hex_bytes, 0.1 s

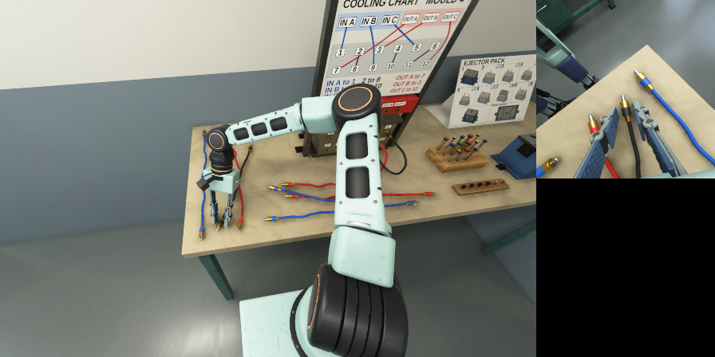R -158 665 373, -11 91 -39, -97 -1 26, 30. Base. Head -9 50. Camera 691, 0 77 64, 100 0 0

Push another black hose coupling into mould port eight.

7FD806804800800800FFB800800800800800
